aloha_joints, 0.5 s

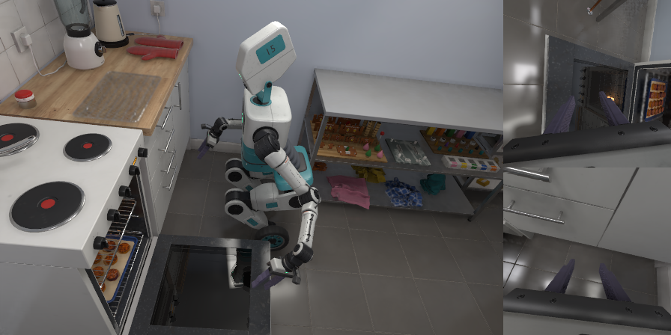R joints -12 24 -23 133 2 -87 33, 370 -200 419, 48 0 -87, 0 -100 0, 60. L joints -48 15 80 90 79 -78 26, 57 654 424, 54 9 -84, 82 15 55, 60. Torso joints 15. Base. Camera 257 1288 1669, -11 -74 -67, -99 5 10
[-0.832, 0.269, 1.391, 1.578, 1.386, -1.354, 0.458, 0.47, -0.212, 0.420, -0.400, 2.329, 0.028, -1.517, 0.572, 0.47, 0.015, 0.000, 0.000, 0.000]

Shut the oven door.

[-0.860, 0.062, 1.374, 1.427, 1.399, -1.263, -0.076, 0.47, -0.212, 0.419, -0.400, 2.329, 0.028, -1.517, 0.572, 0.47, 0.015, 0.000, 0.000, 0.000]
